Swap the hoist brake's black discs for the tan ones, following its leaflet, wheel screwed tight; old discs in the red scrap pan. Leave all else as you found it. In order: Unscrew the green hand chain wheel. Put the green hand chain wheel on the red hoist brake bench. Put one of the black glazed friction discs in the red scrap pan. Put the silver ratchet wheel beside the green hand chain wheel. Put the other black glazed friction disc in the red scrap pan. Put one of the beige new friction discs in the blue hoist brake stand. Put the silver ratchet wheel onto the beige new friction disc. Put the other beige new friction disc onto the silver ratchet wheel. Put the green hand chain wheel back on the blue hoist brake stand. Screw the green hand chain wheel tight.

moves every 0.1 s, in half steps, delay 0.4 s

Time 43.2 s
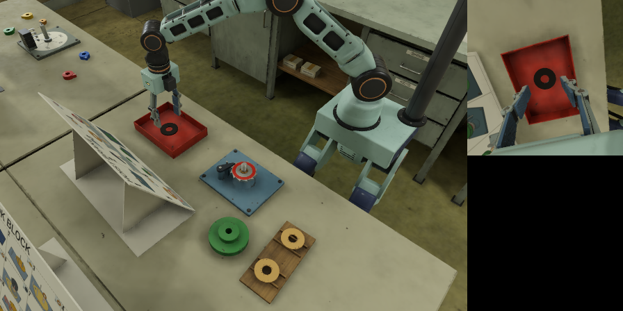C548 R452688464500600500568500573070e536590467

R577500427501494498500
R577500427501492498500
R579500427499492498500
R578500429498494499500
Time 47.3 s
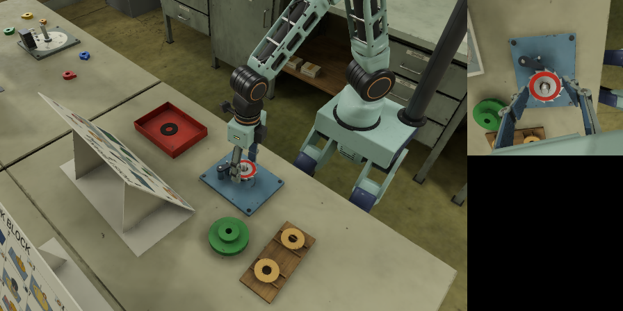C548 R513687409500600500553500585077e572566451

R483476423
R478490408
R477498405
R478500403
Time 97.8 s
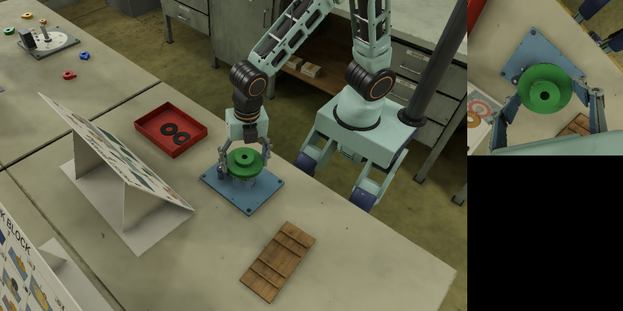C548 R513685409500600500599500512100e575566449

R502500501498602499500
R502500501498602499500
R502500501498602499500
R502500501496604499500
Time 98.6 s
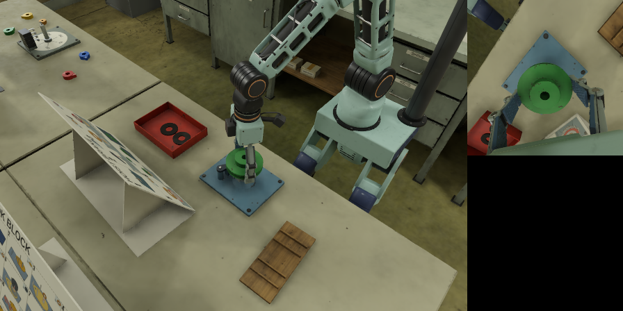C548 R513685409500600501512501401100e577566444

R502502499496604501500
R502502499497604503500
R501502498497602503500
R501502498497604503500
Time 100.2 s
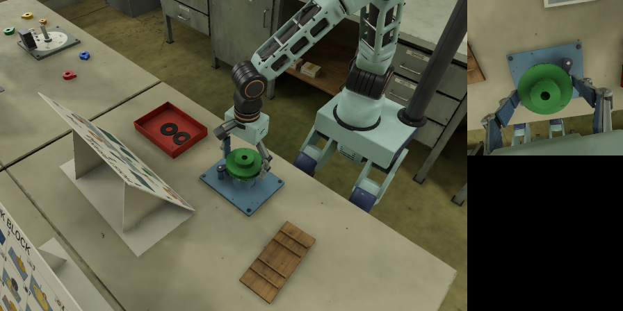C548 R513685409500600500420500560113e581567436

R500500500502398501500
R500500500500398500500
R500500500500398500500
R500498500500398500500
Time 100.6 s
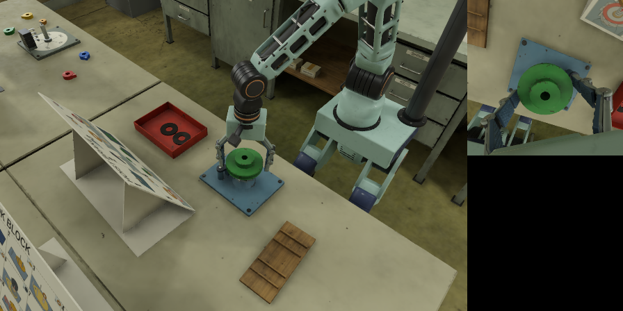C548 R513685409500600500400500504113e580566438

R500498500502398501500
R500500500502398501500
R500500500500398500500
R500500500500398500500
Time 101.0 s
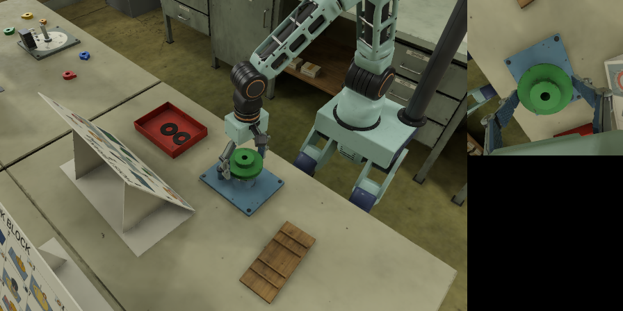C548 R513685409500600500427500432113e579566441

R500500500500400500500
R500500500502398501500
R500500500502398501500
R500500500500400500500
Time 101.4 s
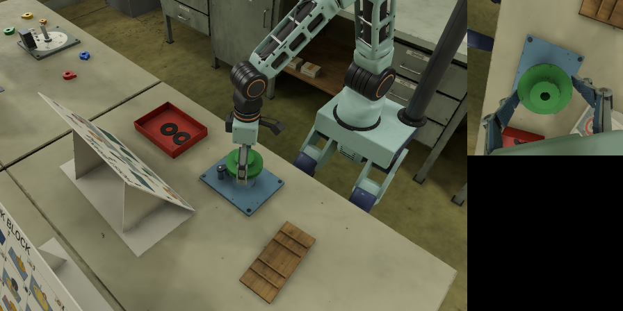C548 R513685409500600500496500400113e578566443

R500500500500396500500
R500500500500398500500
R502500501502398501500
R500500500502396501500
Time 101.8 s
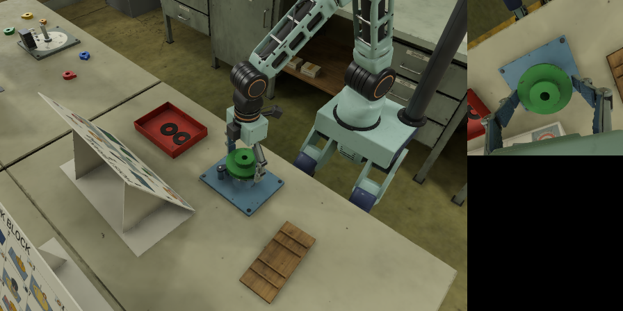C548 R513685409500600500567500425113e577566445

R500500500500398500500
R500500500500400500500
R500500500501398502500e492500516
R500500500501398502500
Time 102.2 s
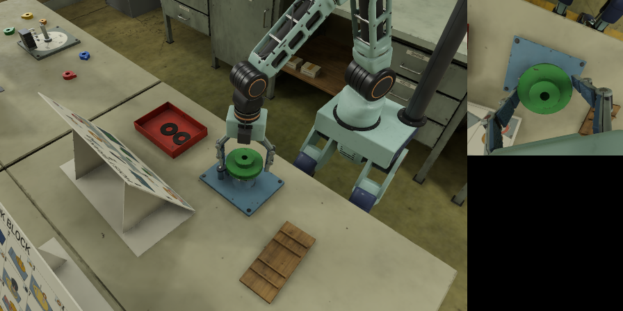C548 R513685409500600500600500495113e575566447

R499500502500396500500
R500500500500402500500
R500500500502418501500
R500500500502436501500
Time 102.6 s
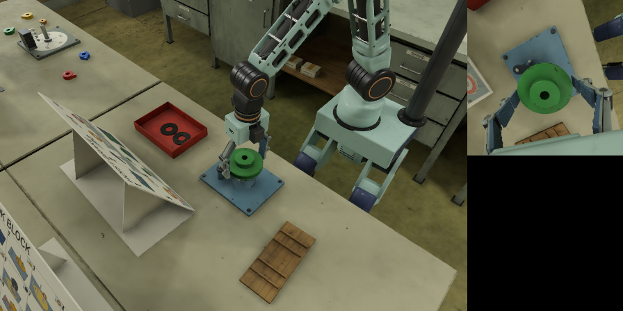C548 R513685409500600500575500566113e574566450

R500500500500464500500
hold
R500500500500498500500
R501500498500500500471
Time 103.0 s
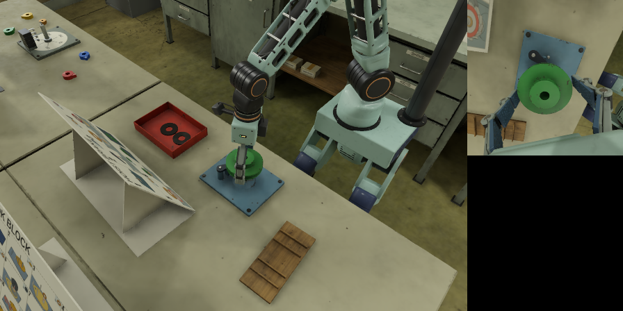C548 R513685409500600500516500599113e572566452

hold
hold
hold
hold
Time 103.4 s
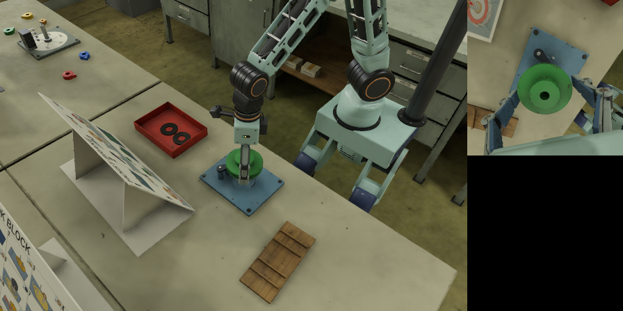C548 R513685409500600500505500600113e572566453

hold
hold
hold
R500500500500544500500
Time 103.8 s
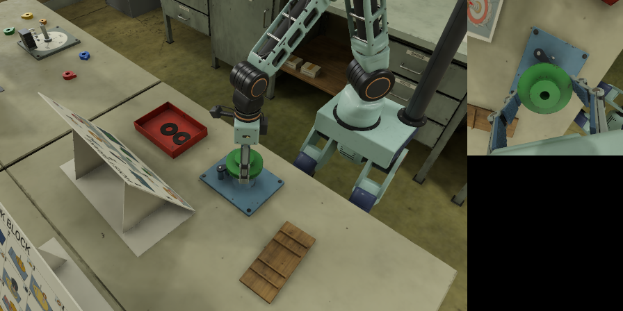C548 R513685409500600500506500600101e572566453

R500500500498586499500
R500502500498600499500
R500502500498604499500
R500502500498602499500
R500502500498604499500
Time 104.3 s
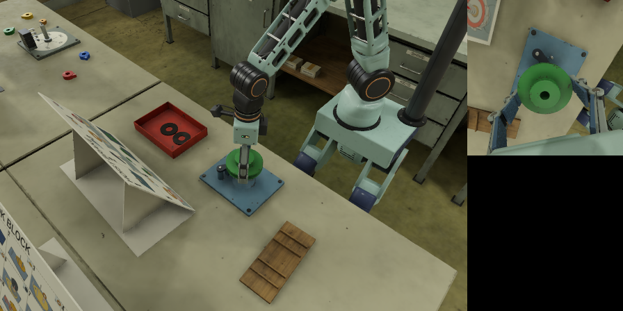C548 R513685409500600500520500598101e572566452

R499502502498604499500
R499502502500602500500
R499502502500600500500
R499502502500602500500
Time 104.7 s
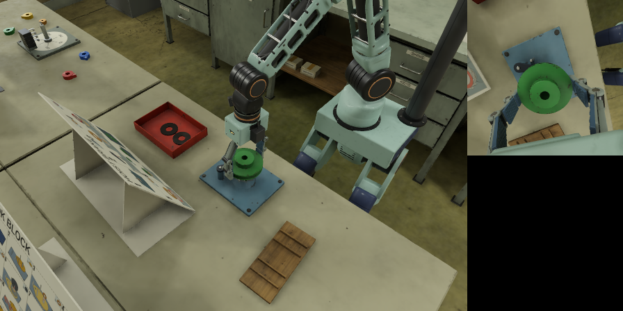C548 R513685409500600500582500557101e573566450

R501502502498604499500
R501502502498604499500
R502502501498602499500
R502502501498604499500
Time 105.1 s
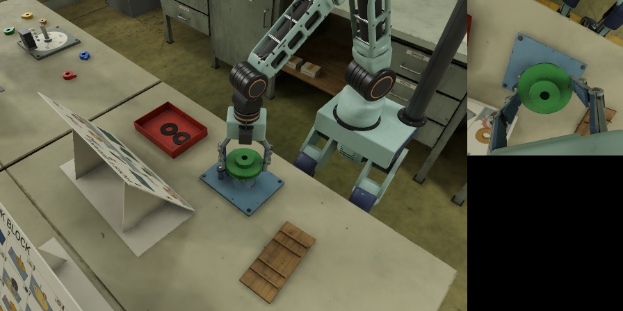C548 R513685409500600500599500483101e575566448

R502502501498604499500
R502502501498602499500
R502502501496602499500
R502502501496600499500
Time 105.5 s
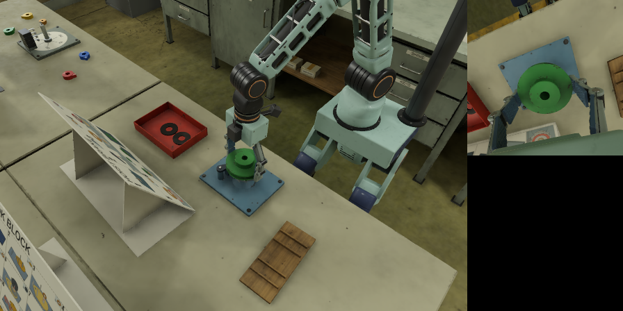C548 R513686409500600500558501419101e576566445

R502502501496602499500
R502502499496602501500
R502502499496602501500
R502502499498602501500
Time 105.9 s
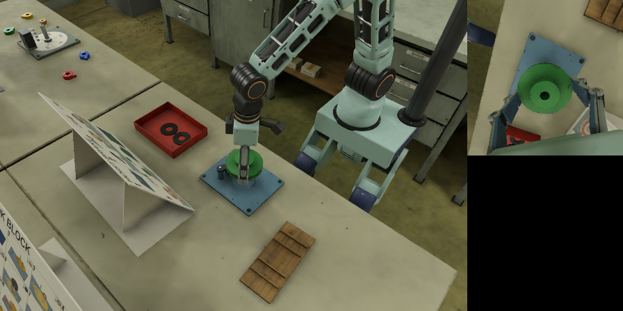C548 R513686409500600501483501401101e577566443

R501502498497602503500
R501502498497604503500
R501502498499602502500
R501502498499600502500
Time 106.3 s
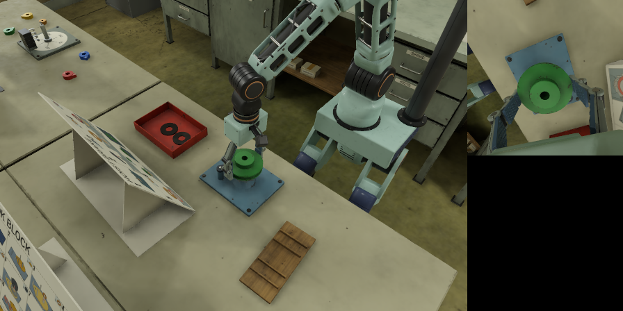C548 R513686410501600501419501442101e578566440

R501502498499584502500
R499502498499566502512
R499502498502536501500
R500502500502512501500
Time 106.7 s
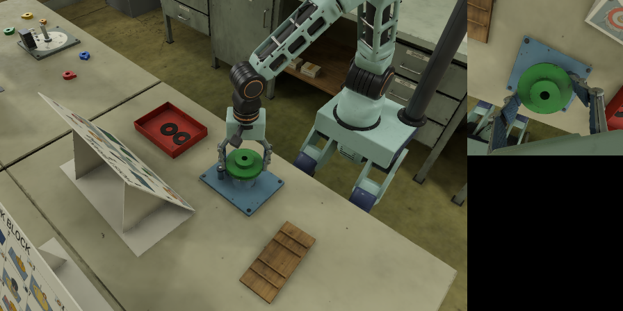C548 R513686410501600500401501516101e579567438

hold
R500498500499492502500
R500498500500456500500
R500500500500418500500
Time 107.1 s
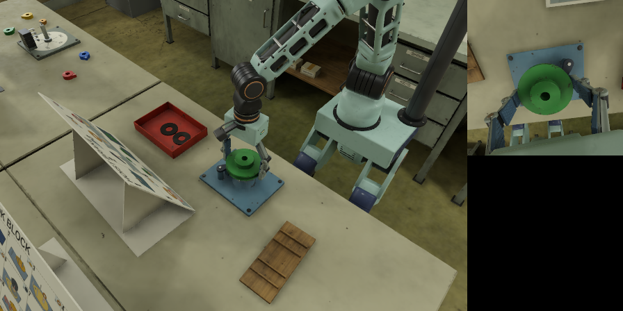C548 R513686409500600500420500560112e581567436

R500500500500402500500
R500500500502398501500
R500500500502398501500
R500500500500400500500
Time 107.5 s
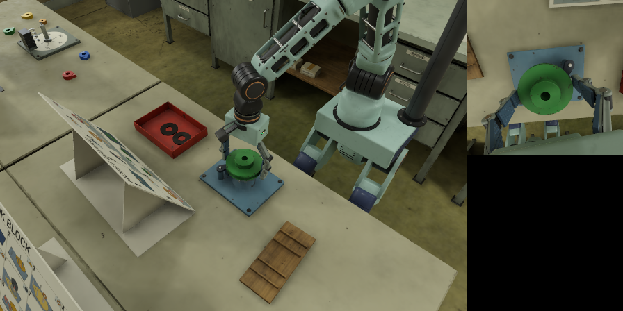C548 R513686409500600500413500549113e581567437

R500500500500398500500
R500500500500398500500
R500500500500398500500
R500500500500396500500
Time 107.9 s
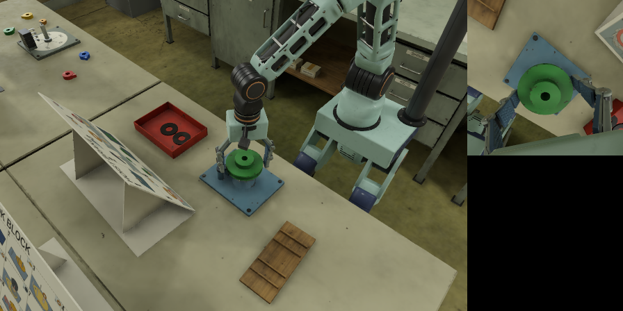C548 R513686409500600501403500475113e579566439

R500500500502398501500
R500500500502398501500
R500498500500400500500
R500500500500398500500
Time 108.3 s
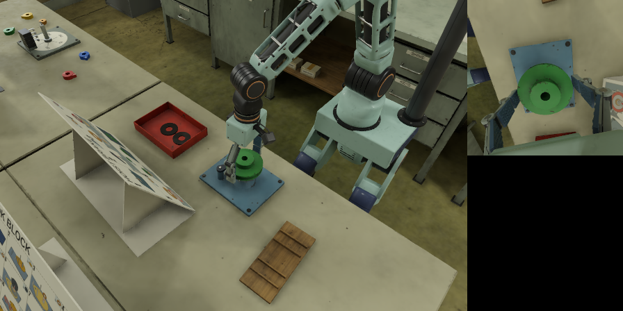C548 R513686409500600500449500414113e578566442

R500500500502398501500
R500500500502396501500
R500500500500400500500
R502500501500402500500
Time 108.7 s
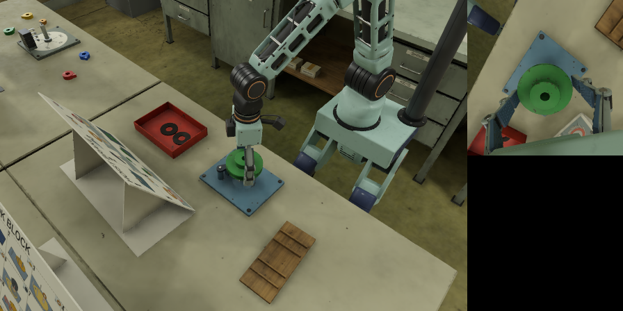C548 R513686409500600500524500403113e577566444

R502500501500416500500
R500500500500436500500
R500500500500464500500
R500500500
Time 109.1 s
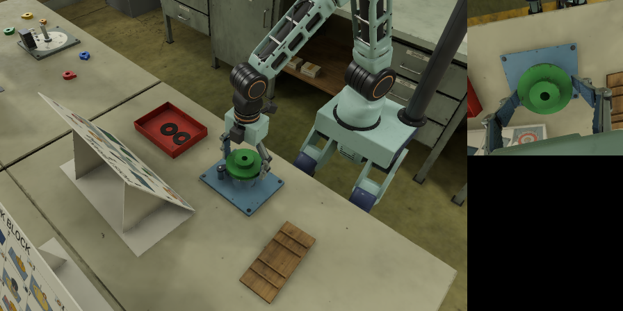C548 R513686409500600500585500448113e575566446

hold
R500500500500500500471
hold
hold
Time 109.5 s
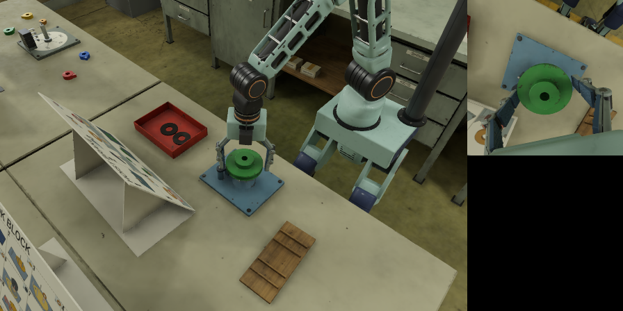C548 R513686409500600500600500494113e575566448

hold
hold
hold
hold
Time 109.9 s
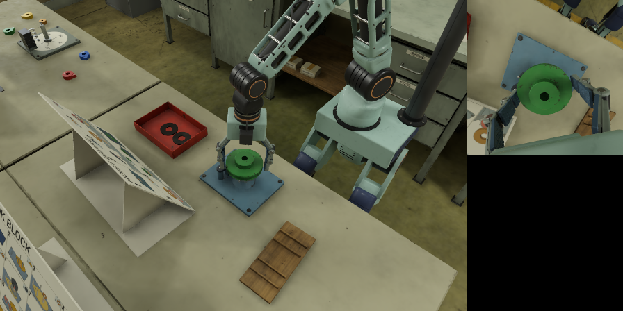C548 R513686409500600500600500494105e575566448

hold
R502502499500542500500
R502502499500584500500
R501502498500598500500
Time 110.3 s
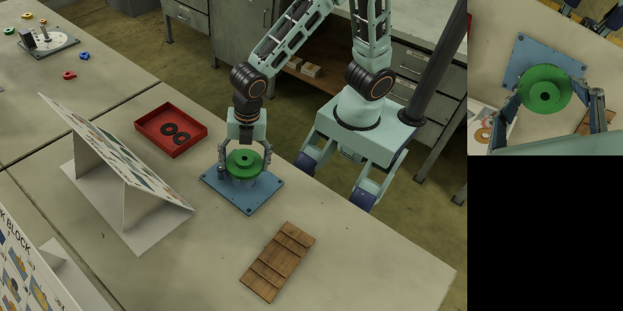C548 R513686409500600500600500494101e575566448

R501502498498600499500
R501502498498600499500
R500502500498600499500
R500502500498600499500
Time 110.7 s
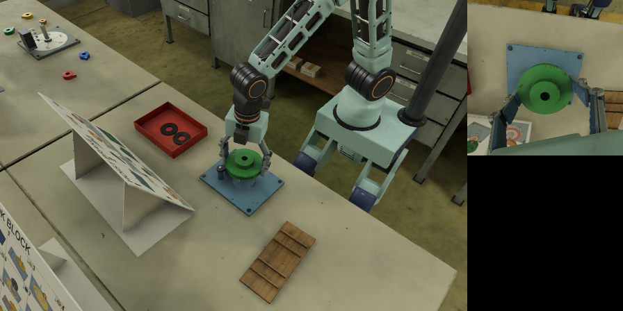C548 R513686409500600500589500455101e575566447

R500502500498600499500
R500502500496600499500
R500502500496600501500
R500502500496600501500
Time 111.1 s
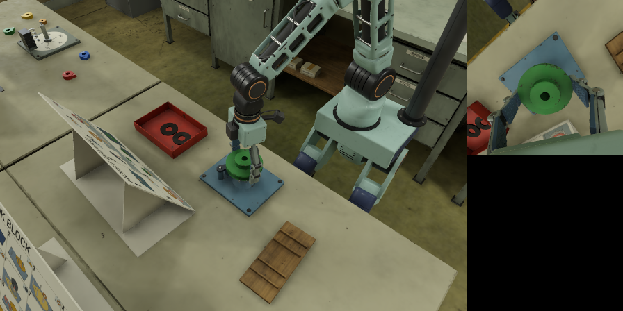C548 R513686409500600501534501406101e576566444

R500502500496600501500
R500502500496600501500
R500504500497596503500
R500502500497584503500
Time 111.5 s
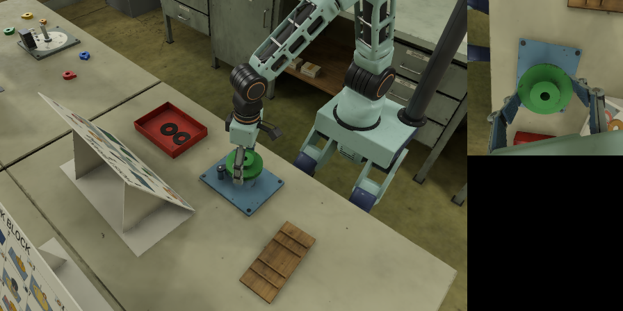C548 R513686409500600501460502408101e577566442

R500502500499570504500
R500502500499558504500
R500502500499550504500
R500502500499540504500
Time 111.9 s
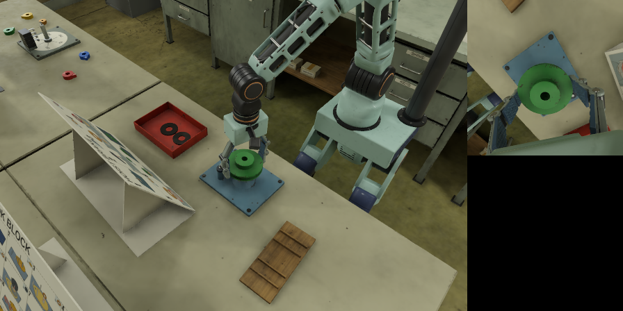C548 R513686409501600501409502459101e578567439

R500502500499534502500
R500502500501526502500
R500502500501518502500
R500502500501514502500
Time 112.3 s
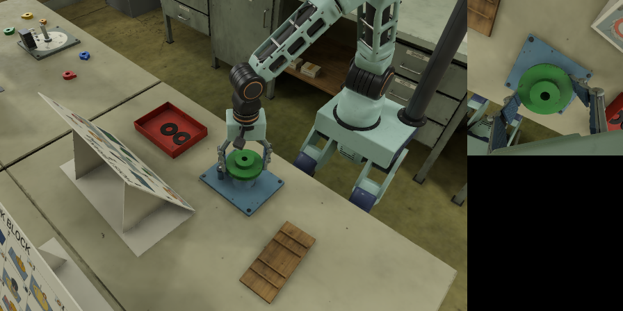C548 R513686409501600500400501499101e579567438

R500500500500500500500
hold
hold
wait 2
R500500500500500500524
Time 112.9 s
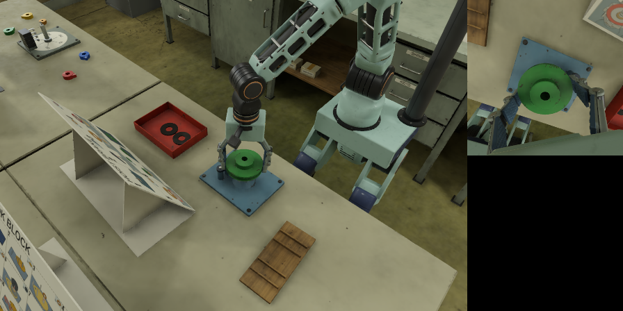C548 R513686409501600500401501510101e579567437

hold
hold
hold
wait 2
R500496500500500500513
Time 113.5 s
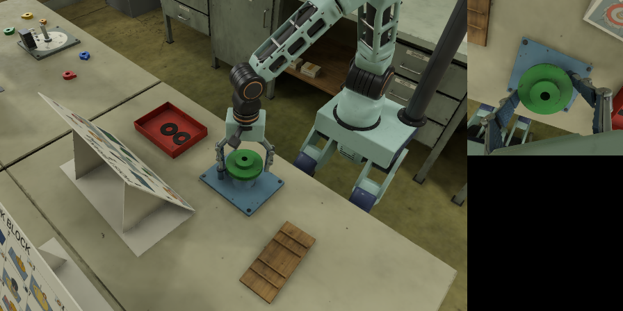C548 R513686409501600500401501510119e579567437

R500486500
R500470500501500502500
R500448500
R502430501
R507424506
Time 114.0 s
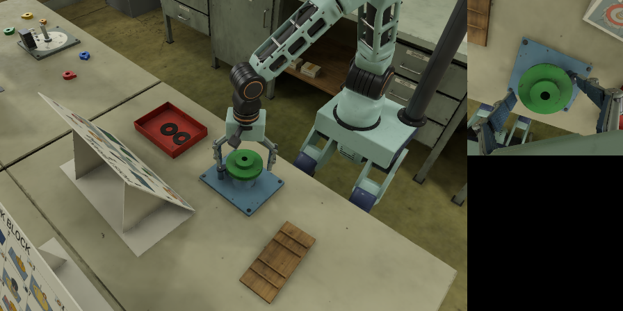C548 R513686409501600500401501510131e580567438

R516426510
R518432511
R516440508
R511458505
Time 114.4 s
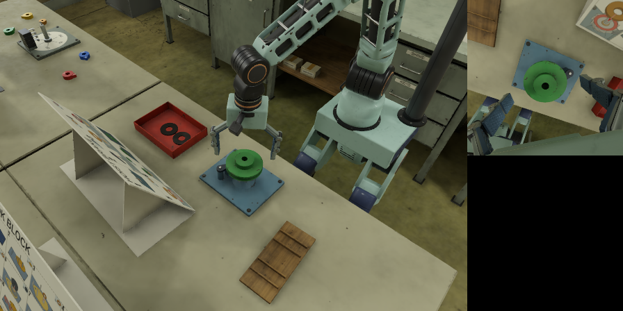C548 R513673409500600500401500510138e584564442

R505472503
hold
R500498500
hold
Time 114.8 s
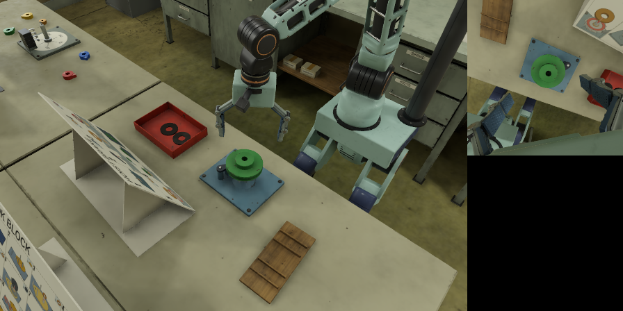C548 R517659411500600500401500510138e590562450

R500500500
hold
hold
hold
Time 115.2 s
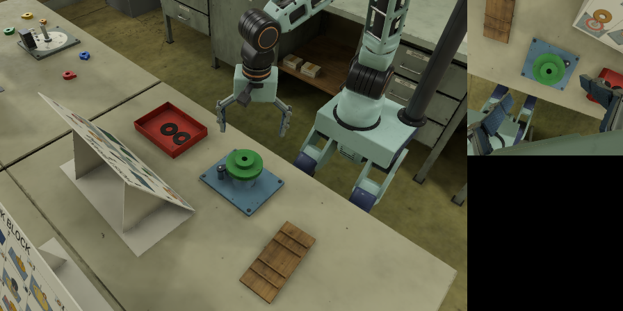C548 R517657412500600500401500510138e592561451

hold
hold
hold
hold
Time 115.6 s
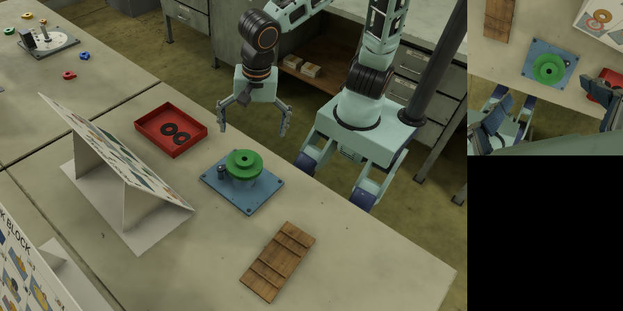C548 R517657412500600500401500510138e592561451

hold
hold
hold
hold
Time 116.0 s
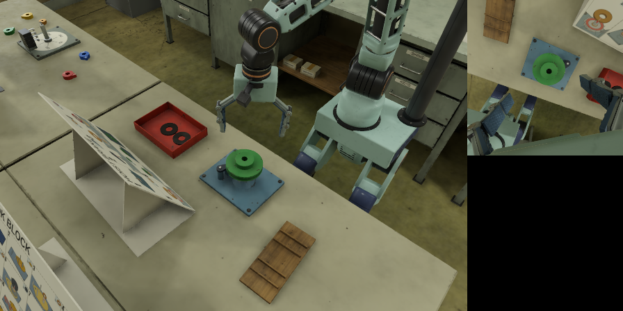C548 R517657412500600500401500510138e592561451

done
